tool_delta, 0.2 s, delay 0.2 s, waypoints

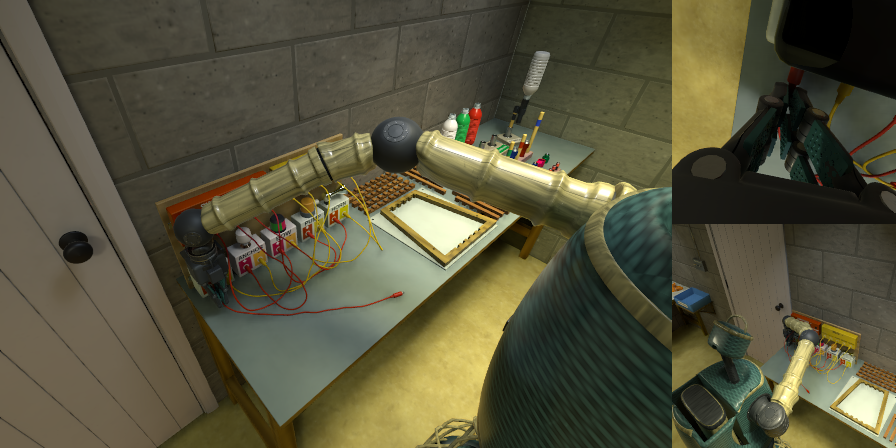R -307 719 582, 3 100 -3, 74 0 67, 5. Camera 762, 0 63 78, 100 -1 0

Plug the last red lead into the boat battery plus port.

R516501499500501500495
